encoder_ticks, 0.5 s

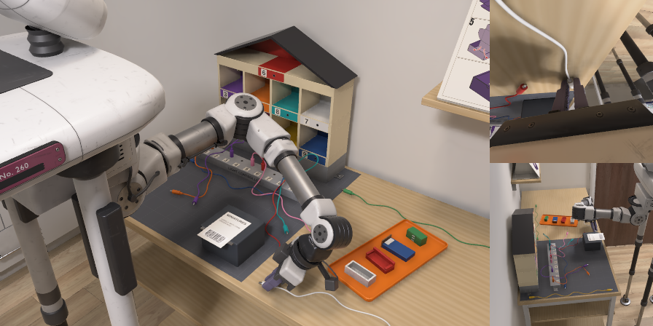R joints 0 96 108 115 68 97 -42, 446 -238 16, -20 54 -82, -94 -35 0, 10. Torso joints 612. Base. Camera -218 -740 865, 64 55 -53, 64 -77 -2
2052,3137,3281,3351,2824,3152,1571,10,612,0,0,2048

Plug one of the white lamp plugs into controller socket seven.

1888,3238,3121,3477,2781,3112,1521,0,612,0,0,2048
